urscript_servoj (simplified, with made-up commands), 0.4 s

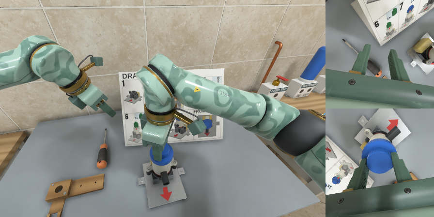R joints 94 3 -72 98 -149 138 141, 419 47 161, 0 0 -100, -98 18 0, 43. L joints 110 63 -87 117 -116 88 -5, 520 239 196, 34 -24 -91, -57 -82 1, 35. Torso joints 242. Base. Head 8 39. Camera 192 12 488, 77 10 -62, 13 -99 0
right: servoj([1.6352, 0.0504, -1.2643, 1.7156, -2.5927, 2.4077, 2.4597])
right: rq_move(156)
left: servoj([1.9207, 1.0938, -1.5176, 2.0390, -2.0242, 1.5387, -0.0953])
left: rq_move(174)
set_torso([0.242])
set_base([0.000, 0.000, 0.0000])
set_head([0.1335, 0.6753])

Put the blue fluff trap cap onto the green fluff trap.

right: servoj([1.7209, 0.0756, -1.3542, 1.7122, -2.4034, 2.2410, 2.2599])
right: rq_move(119)
left: servoj([1.9195, 1.0953, -1.5179, 2.0409, -2.0248, 1.5375, -0.0943])
set_base([0.000, 0.000, -0.0003])
